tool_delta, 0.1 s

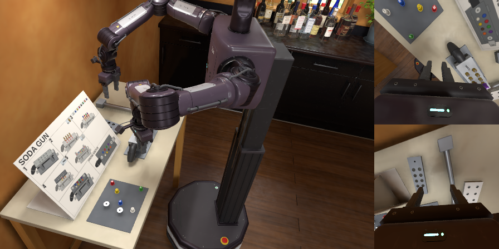R -303 796 1118, 0 100 0, 41 0 91, 68. L -114 822 777, 0 100 0, -53 0 85, 25. Base. Camera 1812, 6 66 75, 100 -9 0

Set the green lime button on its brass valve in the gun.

R500500500500500500500 L526453501500500500500 B500500500
